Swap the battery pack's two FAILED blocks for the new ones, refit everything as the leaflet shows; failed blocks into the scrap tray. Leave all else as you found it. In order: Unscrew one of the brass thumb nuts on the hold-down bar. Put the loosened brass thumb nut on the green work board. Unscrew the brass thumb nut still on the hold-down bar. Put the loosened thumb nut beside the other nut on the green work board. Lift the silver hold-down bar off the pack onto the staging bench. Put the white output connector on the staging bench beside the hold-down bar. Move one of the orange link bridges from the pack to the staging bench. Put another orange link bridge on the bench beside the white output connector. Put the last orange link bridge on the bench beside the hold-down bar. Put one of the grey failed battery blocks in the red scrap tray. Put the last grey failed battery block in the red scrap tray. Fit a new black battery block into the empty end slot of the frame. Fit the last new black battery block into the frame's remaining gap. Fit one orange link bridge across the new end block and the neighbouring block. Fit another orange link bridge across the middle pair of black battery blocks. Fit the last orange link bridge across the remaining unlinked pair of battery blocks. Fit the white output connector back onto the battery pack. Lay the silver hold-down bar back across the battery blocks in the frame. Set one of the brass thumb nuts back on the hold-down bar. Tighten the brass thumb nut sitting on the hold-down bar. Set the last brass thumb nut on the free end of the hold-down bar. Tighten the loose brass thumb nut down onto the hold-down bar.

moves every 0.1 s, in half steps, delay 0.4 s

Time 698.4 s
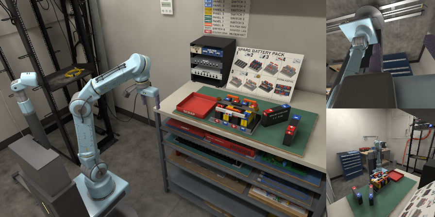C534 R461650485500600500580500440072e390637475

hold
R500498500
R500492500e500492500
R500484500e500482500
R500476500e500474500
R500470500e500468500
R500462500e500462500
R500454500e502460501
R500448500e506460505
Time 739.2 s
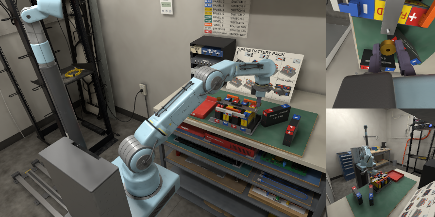C534 R603674501500600500534501594025e532612463

R504500486499572498500e491498511
R504500486500568500500e493500511
R505502488500558500500
R503504491500546500500
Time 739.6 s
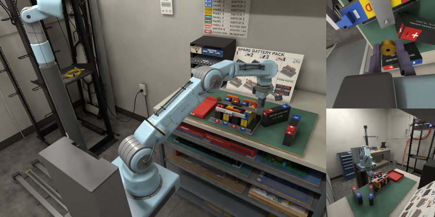C534 R604674498499600500578500563025e532611463

R502508493500538500500
R501520491500544500500
R503532489500556500500
R504540486500566500500
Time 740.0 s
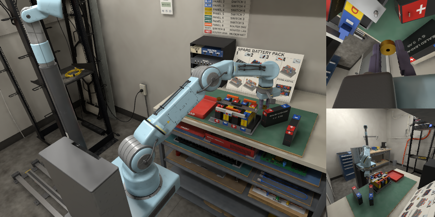C534 R605674495500600500598500520025e530611465

R506542486499572498500
R505542484499574498500
R504542486500572500500e500524519
R503540489500566500500
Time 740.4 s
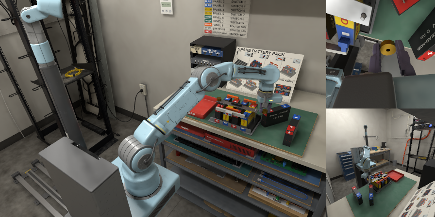C534 R605680493500600500598500483025e530612466

R503538491500558500500
R501546491500540500500
R502558493500524500500
R501562498500512500500
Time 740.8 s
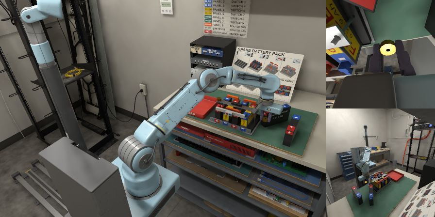C534 R606689490500600500575500434025e530616469

R499562498
R500548500
R500528500
R500510500
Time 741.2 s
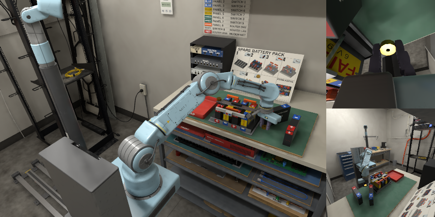C534 R607700488500600500555500416025e531622472

hold
hold
R500500500500500500511
hold
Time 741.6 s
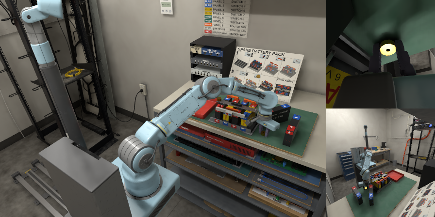C534 R607709488500600500554500416025e533627473

hold
hold
R499492502
R499480504
R499456504
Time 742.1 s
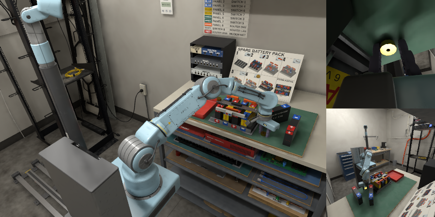C534 R607709488500600500554500416035e533627473

R499430502
R493412504500510500486e480460502
R486406510500528500500
R483410518500544500474
